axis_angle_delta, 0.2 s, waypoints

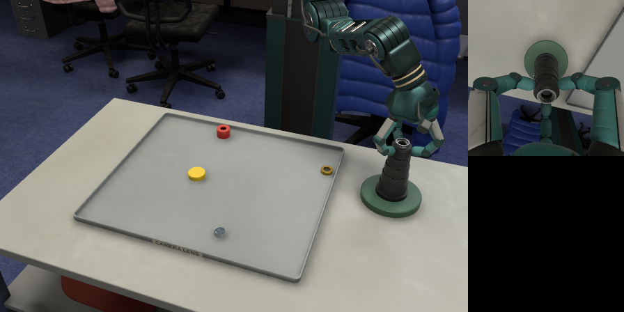R 463 337 132, 0 0 -100, -21 -98 0, 40, tips 0 -28 136, 25 14 136, -24 14 136. Base. Camera 1368 309 755, -75 -28 -60, -34 94 -1

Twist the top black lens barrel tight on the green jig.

position: 0.2 0.1 -0.1; rotation: 0.00 0.01 1.00 29.1; gripper: 4.3; thumb: 0.0 -0.1 0.0; index: 0.0 0.0 -0.1; middle: -0.1 0.1 0.0
base: 0.0 0.0 0.0
